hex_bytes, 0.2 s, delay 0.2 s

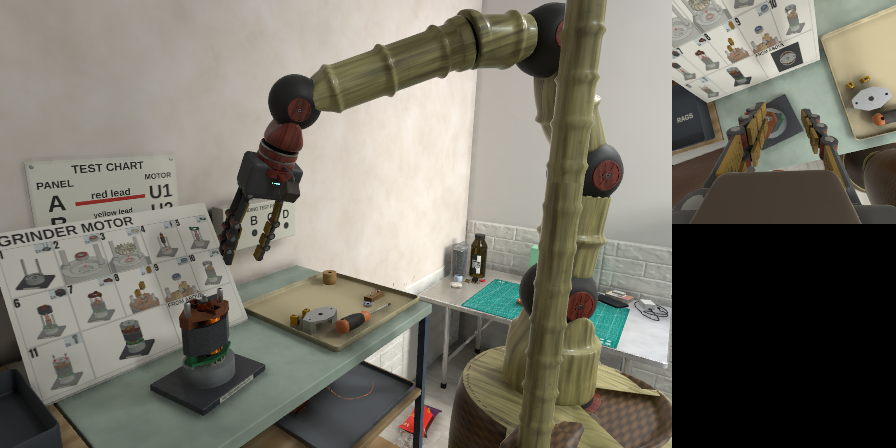R -165 211 720, -37 90 22, 80 19 57, 51. Camera 440, 0 22 97, 100 0 0

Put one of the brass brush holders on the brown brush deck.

90098B92D71F739ACEDC4
